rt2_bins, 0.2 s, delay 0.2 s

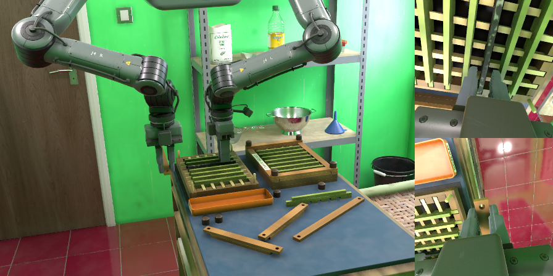R 250 -149 115, 0 0 -100, 0 -100 0, 19. L 109 47 68, 0 1 -100, -100 1 0, 22. Base. Camera 1414 -254 594, -93 18 -33, 21 98 -5

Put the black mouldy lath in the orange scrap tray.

0 128 128 128 128 128 128 255 128 128 127 128 128 128 196 128 128 128
